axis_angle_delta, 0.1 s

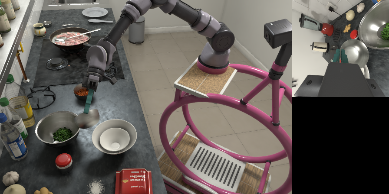R 473 686 209, -35 79 -50, 46 -32 -83, 4. Camera -65 1143 871, 39 -65 -65, -84 -54 4

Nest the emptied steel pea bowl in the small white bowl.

position: -2.1 -0.4 -0.2; rotation: -0.29 -0.92 0.28 9.2; gripper: 0.0
